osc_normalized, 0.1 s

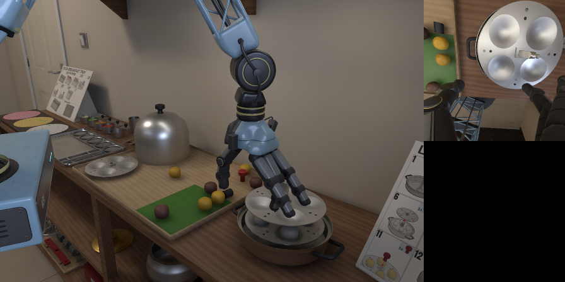R 583 4 963, 0 0 -100, 41 -91 0, 124, tips 0 -76 176, 30 125 157, 0 71 178, -30 125 157. Camera 260 -597 1328, 34 88 -34, 93 -37 -1

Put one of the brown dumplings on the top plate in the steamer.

[-0.109, 0.095, -0.016, 0.000, 0.000, 0.000, -0.42, 0.000, 0.013, 0.000, 0.000, 0.000, 0.000, 0.000, -0.023, 0.002, 0.000, 0.000, 0.000]
